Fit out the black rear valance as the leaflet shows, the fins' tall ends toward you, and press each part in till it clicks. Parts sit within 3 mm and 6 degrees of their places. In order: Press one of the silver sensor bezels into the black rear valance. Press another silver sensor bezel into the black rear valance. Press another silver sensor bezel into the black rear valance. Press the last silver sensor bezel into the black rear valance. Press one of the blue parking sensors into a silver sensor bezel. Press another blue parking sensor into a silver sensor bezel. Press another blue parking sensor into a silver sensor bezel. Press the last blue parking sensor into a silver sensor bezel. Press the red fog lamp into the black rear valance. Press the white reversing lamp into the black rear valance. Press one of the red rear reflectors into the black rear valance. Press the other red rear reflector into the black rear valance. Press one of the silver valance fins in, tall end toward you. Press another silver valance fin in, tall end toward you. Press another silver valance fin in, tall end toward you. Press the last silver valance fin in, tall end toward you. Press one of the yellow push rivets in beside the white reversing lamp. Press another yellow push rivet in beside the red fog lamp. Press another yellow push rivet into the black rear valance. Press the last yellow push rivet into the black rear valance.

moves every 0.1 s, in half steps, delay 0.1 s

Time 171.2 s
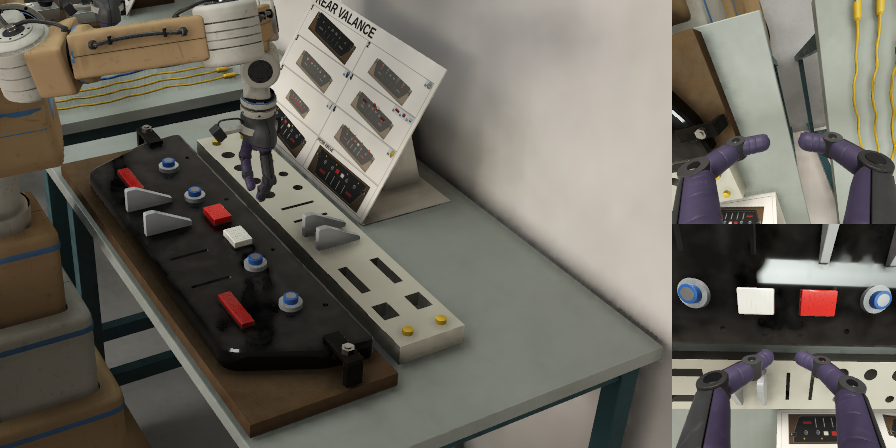C531 R475728654497600501450497587022t500481646i500519646e465637603 L390721767500600500466500594026t500522630i500479630e346630790

R598498522
R597502520499500496500
R579518516
R559536513499500496500
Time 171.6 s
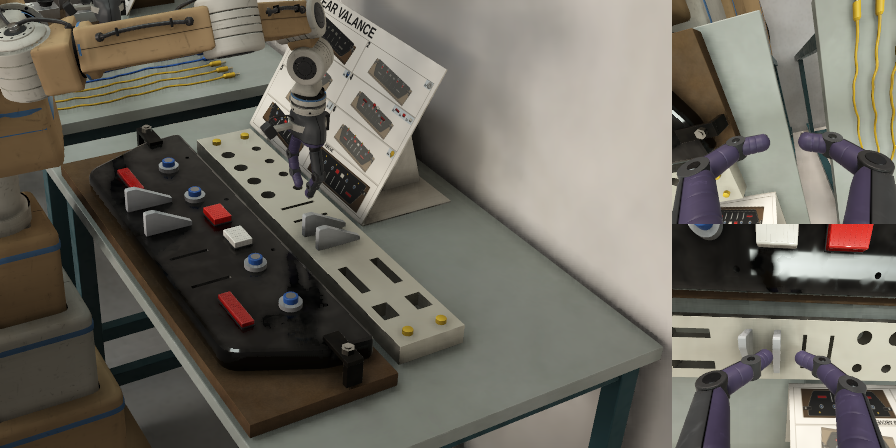C531 R495729658498600501450498587023t500480646i500519646e464639616 L390721767500600500466500594026t500522630i500479630e346630790

R530544507
R508538501
R496524498
hold
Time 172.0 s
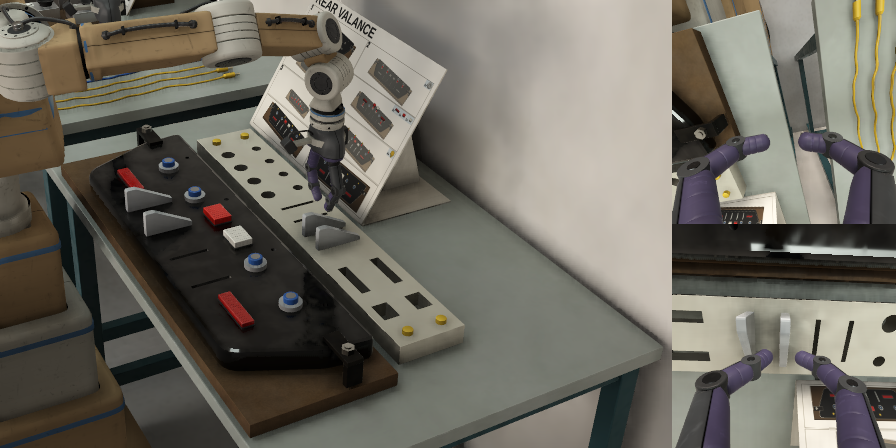C531 R501737660499600500450499586023t500480646i500519646e462647625 L390721767500600500466500594026t500522630i500479630e346630790

hold
R496498498499500498500
hold
R496500498
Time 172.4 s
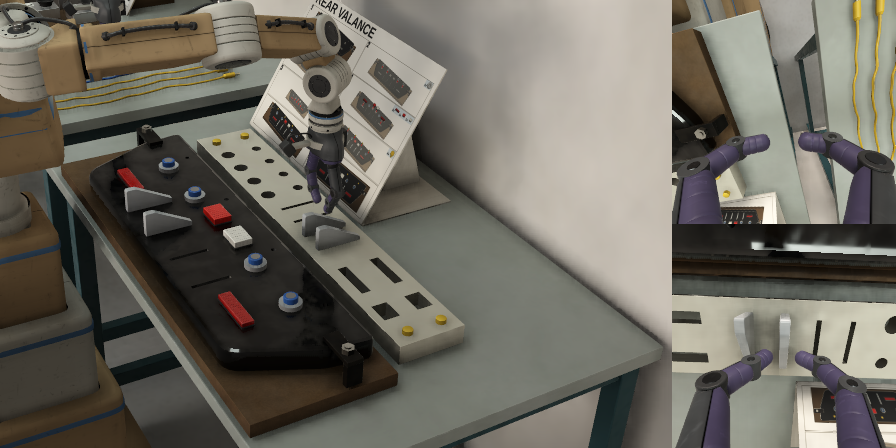C531 R501737660500600500450500587023t500480646i500519646e463647625 L390721767500600500466500594026t500522630i500479630e346630790

R498518497
R498536497
R496540498
R496532498t500504500i500495500
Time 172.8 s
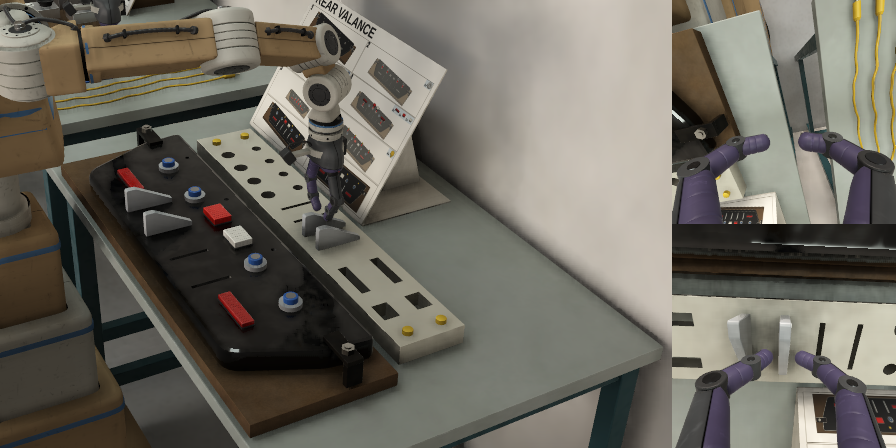C531 R501743660500600500450500586023t500480646i500519646e462650627 L390721767500600500466500594026t500522630i500479630e346630790

R495522496
R496510495t500504500i500495500
Rt500504500i500495500
Rt500504500i500495500
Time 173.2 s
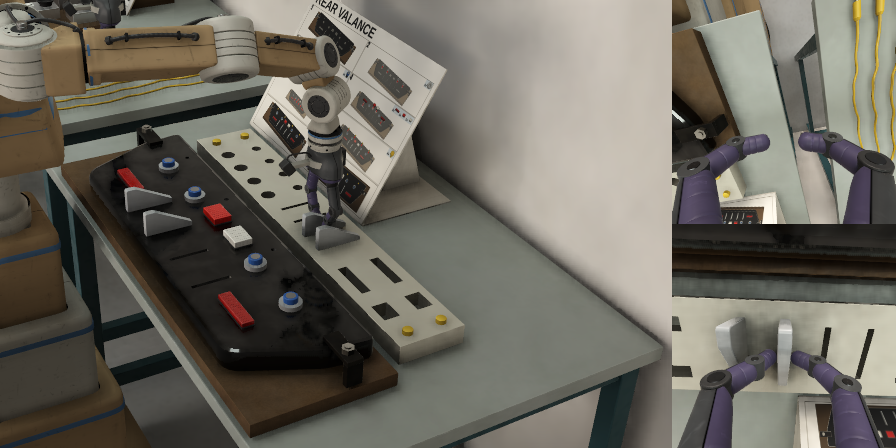C531 R501747660500600500450500586012t500485646i500514647e462654628 L390721767500600500466500594026t500522630i500479630e346630790

R496498498t500504500i500495500
Rt500504498i500493497
Rt500516492i500476487
R496496498t500526485i500463475
R498480497t500529483i500460471
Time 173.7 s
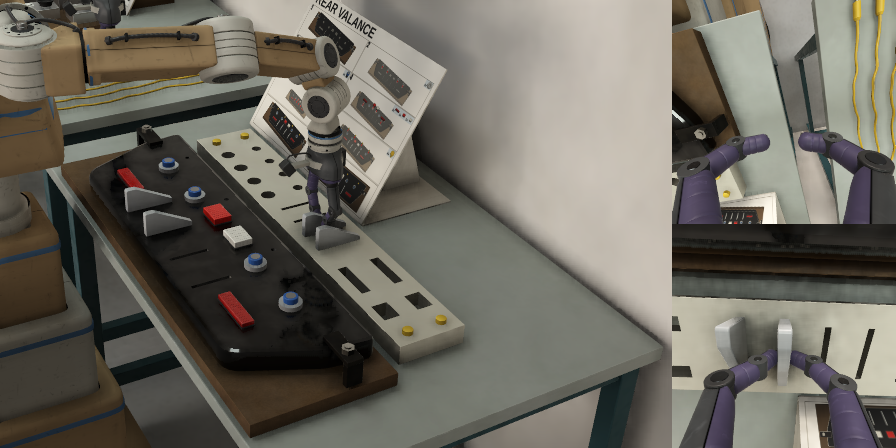C531 R501747660500600500450500586007t500487645i500511646e462654628 L390721767500600500466500594026t500522630i500479630e346630790

R495462496
R490440493
R479428485
R455438469
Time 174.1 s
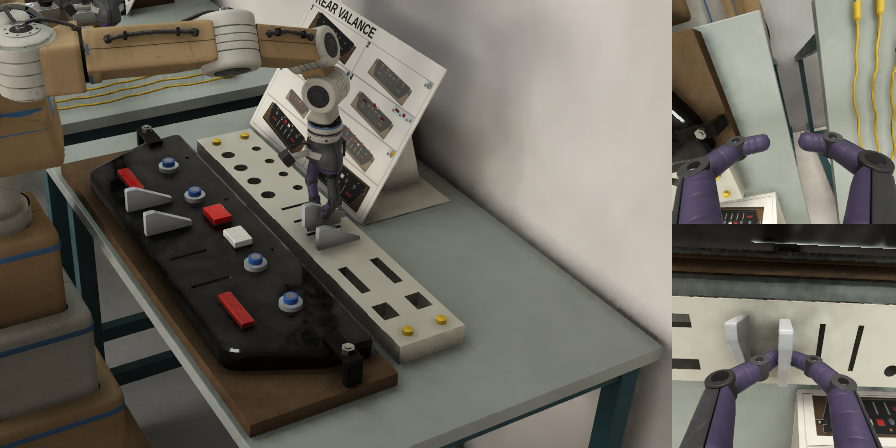C531 R501740660500600500450500586005t500489645i500511646e463649625 L390721767500600500466500594026t500522630i500479630e346630790

R430458455501500502500
R415478446502500503500
R410490442
R408498443501500504500e498490427
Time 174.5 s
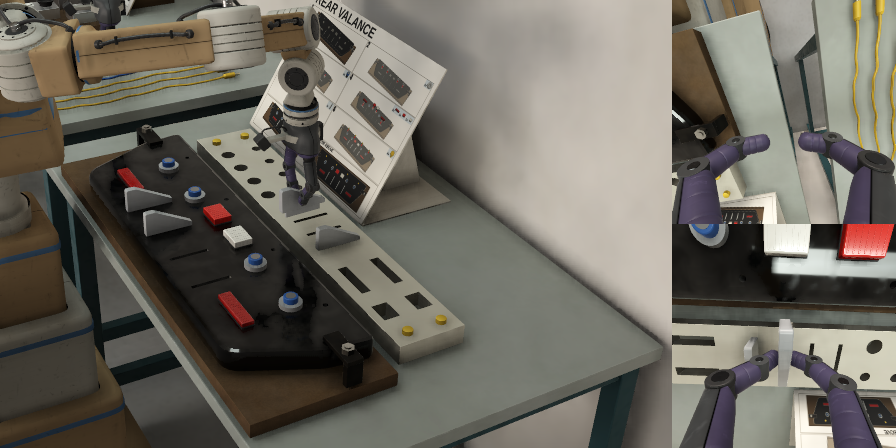C531 R489731652501600501450500586005t500489645i500511646e466642607 L389721767500600500466500594026t500522630i500479630e346630790

R406498443e493480436
R407498444501500504500e490486440
R404500441
R408500443501500504500
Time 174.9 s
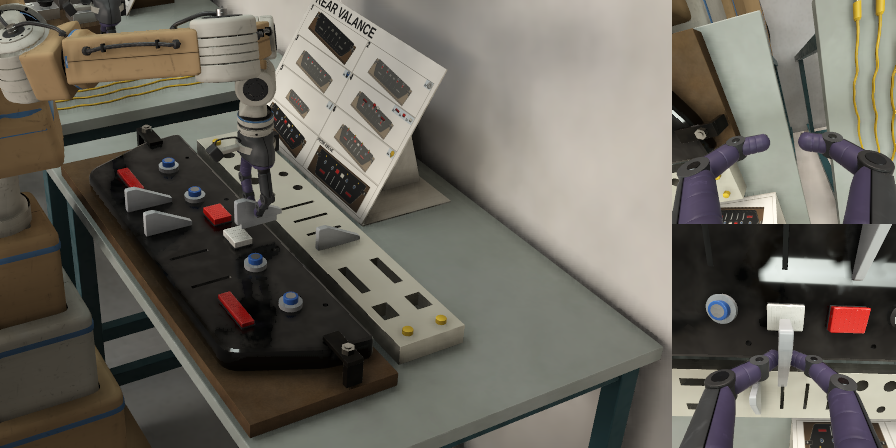C531 R470731641500600502450498586005t500489645i500511646e464639591 L389721767500600500466500594026t500522630i500479630e346630790

R408500443
R414504447501500504500
R424510454
R443518467
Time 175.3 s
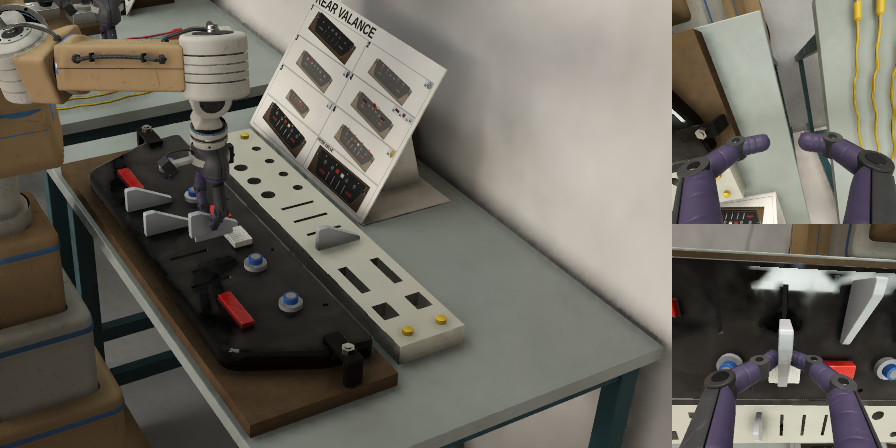C531 R453731630499600503450497586005t500489645i500511646e462641580 L390721767500600500466500594026t500522630i500479630e346630790

R469522481
R487516492500500503500
hold
R496498498
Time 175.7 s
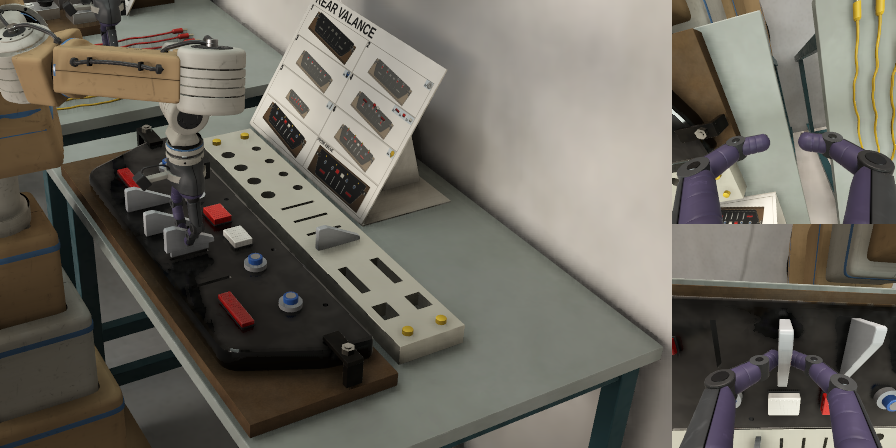C531 R445736625497600503450496586005t500489645i500511646e461644577 L390721767500600500466500594026t500522630i500479630e346630790

hold
hold
R498500501
R497504502500502500500
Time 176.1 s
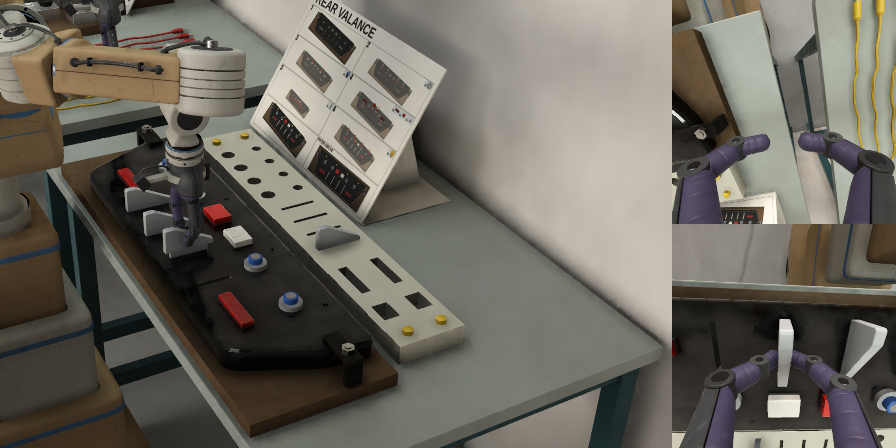C531 R445736625497600503450496586005t500489645i500511646e461644577 L390721767500600500466500594026t500522630i500479630e346630790

R496506501
R497506500
R499504498e500500507
Re501494504
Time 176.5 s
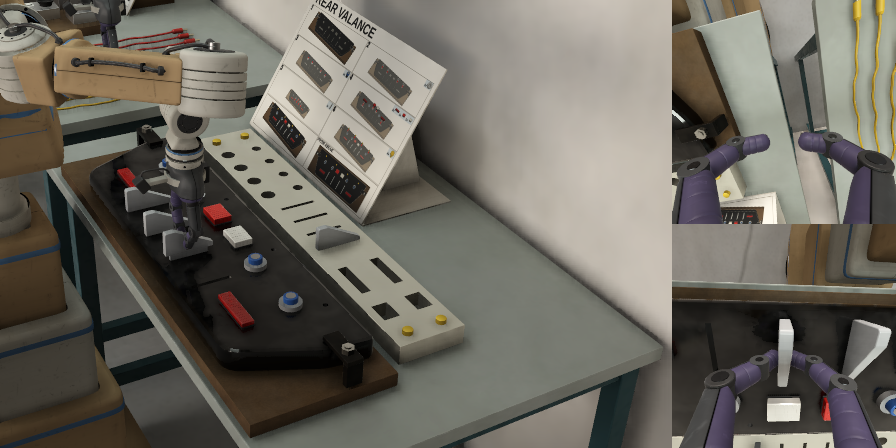C531 R445737625497600503451496587005t500489645i500511646e462645578 L390721767500600500466500594026t500522630i500479630e346630790

hold
hold
R497504500
R497510500
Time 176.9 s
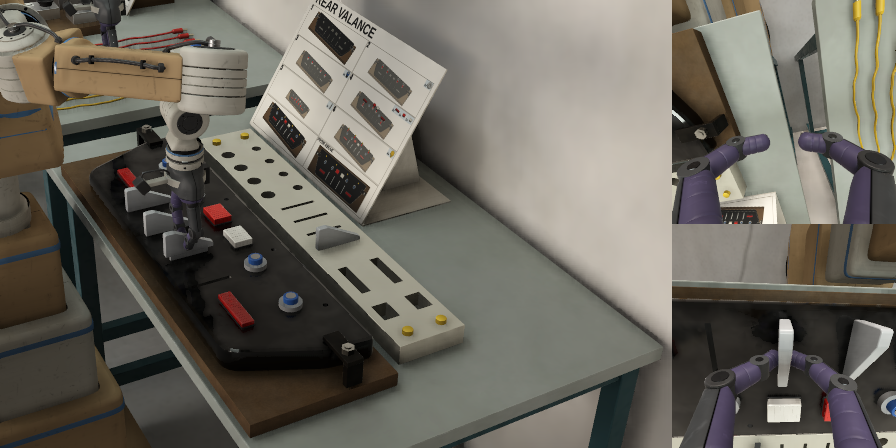C531 R445738625497600503451496587005t500489645i500511646e462645578 L390721767500600500466500594026t500522630i500479630e346630790

R497514500
R499514498
R499514498
R499516498
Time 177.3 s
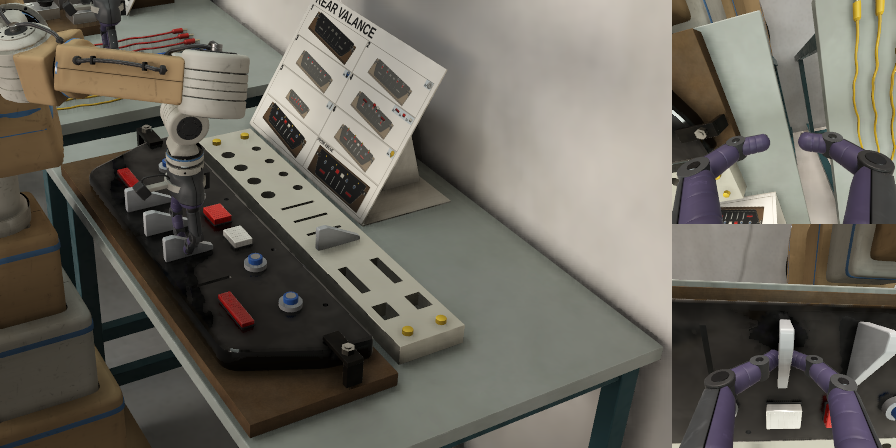C531 R445740625497600503450496587005t500489644i500511645e462646578 L389721767500600500466500594026t500522630i500479630e346630790

hold
R496514498
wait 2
R496506498t500514493i500477489
R496496498t500500501i500499500
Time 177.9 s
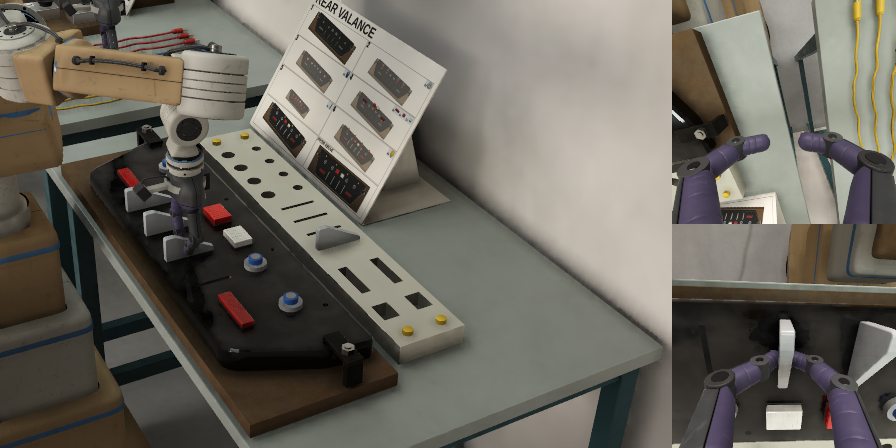C531 R445740625497600503450496587005t500489644i500511645e462646579 L389721767500600500466500594026t500522630i500479630e346630790

R498490497t500498500i500502500
R499482498t500497500i500503500
R500454500t500497499i500502499
R510432503499500498500
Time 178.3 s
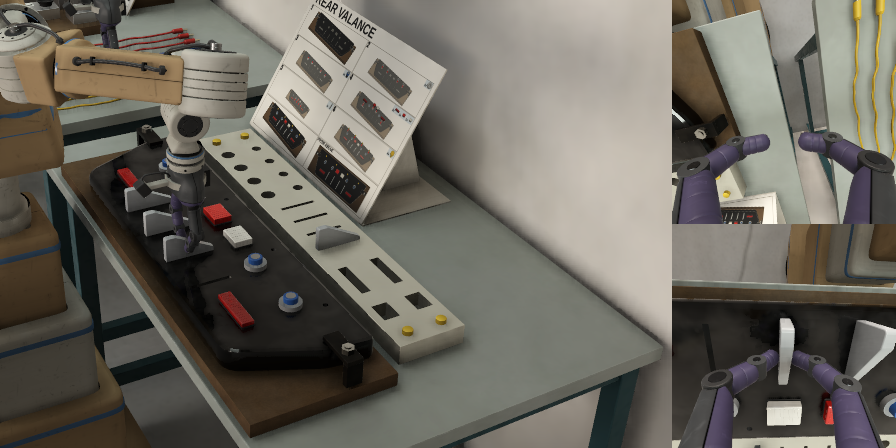C531 R445738625497600503451496587012t500486645i500514646e462645578 L390721767500600500466500594026t500522630i500479630e346630790

R542442516t500499500i500502500
R577468530t500498501i500503501
R600488538497500500500t500497501i500503501e510486537
R606496539t500497501e513488548
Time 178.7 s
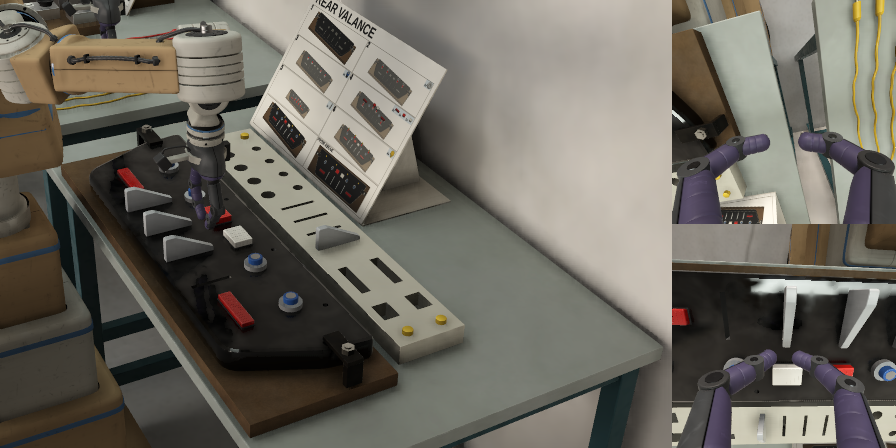C531 R456728629497600502450496587016t500484645i500517646e461639578 L389721767500600500466500594026t500522630i500479630e346630790

R607496540
R604496540499500496500t500498501
R607498540i500501501
R608498539499500496500
